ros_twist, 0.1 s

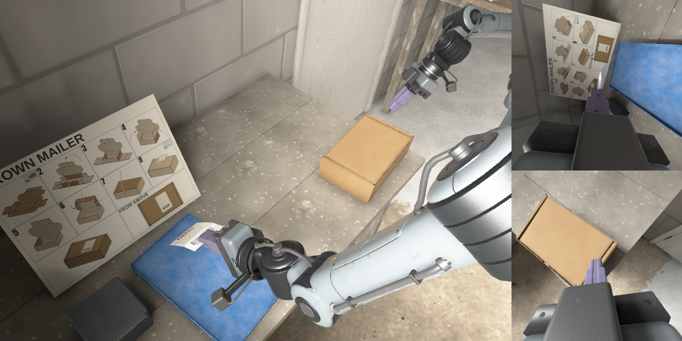R 331 -115 925, 33 41 -85, 72 -69 -6, 0. L 397 585 989, 86 -3 -50, -50 3 -86, 0. Base. Camera 83 852 1630, 41 -53 -74, -77 -63 3

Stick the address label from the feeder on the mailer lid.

right_twist: {linear: {x: 0.000, y: 0.000, z: 0.000}, angular: {x: 0.00, y: 0.00, z: 0.00}}
right_gripper: {position: 0.000}
left_twist: {linear: {x: -0.052, y: -0.258, z: -0.002}, angular: {x: -0.05, y: -0.15, z: 0.02}}
left_gripper: {position: 0.000}
cmd_vel: {linear: {x: 0.000, y: 0.000}, angular: {z: 0.00}}
